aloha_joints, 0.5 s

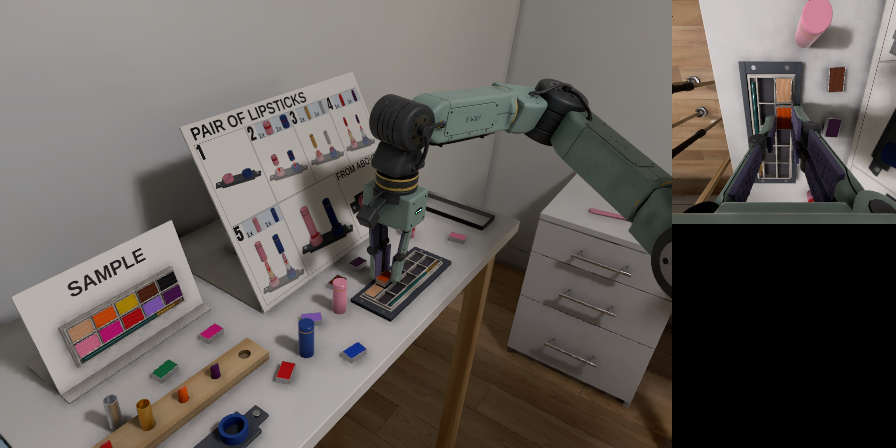R joints 36 104 -78 113 -72 95 -12, 630 166 37, 0 1 -100, 100 0 0, 19. Torso joints 575. Base. Camera 273 775 529, 52 -68 -51, -78 -62 2
[0.635, 1.813, -1.355, 1.964, -1.261, 1.665, -0.204, 0.16, 0.575, 0.000, 0.000, 0.000]

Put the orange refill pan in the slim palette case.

[0.636, 1.804, -1.368, 1.972, -1.273, 1.655, -0.203, 0.28, 0.575, 0.000, 0.000, 0.000]
